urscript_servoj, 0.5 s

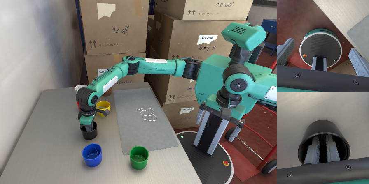R joints 98 41 -100 59 95 -85 -113, 761 -417 26, 7 -2 -100, 77 64 4, 14. L joints 122 26 -96 97 -61 95 -110, 530 67 222, 0 0 -100, 0 -100 0, 110. Torso joints 505. Camera 1026 105 641, -64 -53 -56, -66 75 4
servoj([1.7075, 0.7204, -1.7499, 1.0221, 1.6653, -1.4838, -1.9716]) # right
rq_move(223) # right
servoj([2.1220, 0.4557, -1.6803, 1.6900, -1.0670, 1.6502, -1.9138]) # left
rq_move(0) # left
set_torso([0.505])

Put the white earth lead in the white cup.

servoj([1.7516, 0.7207, -1.7272, 1.0239, 1.6661, -1.5448, -1.9698]) # right
servoj([2.1223, 0.4560, -1.6802, 1.6908, -1.0669, 1.6500, -1.9132]) # left
